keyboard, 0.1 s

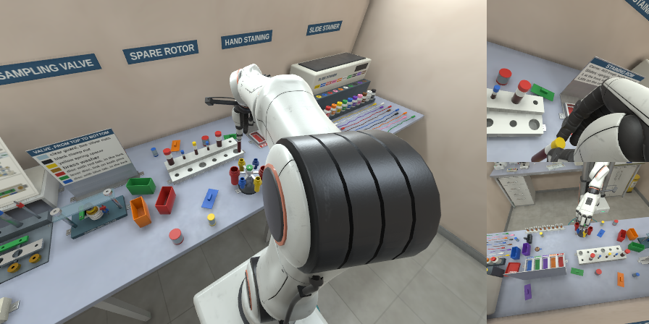R -7 457 628, 0 100 1, 2 -1 100, 17, tips 31 52 178, 31 85 177, 6 95 178, -14 57 94, -31 55 84. Base. Head -32 45. Camera 702, 0 70 71, 100 0 0

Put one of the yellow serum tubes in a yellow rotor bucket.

> d2 s6 q1 x15
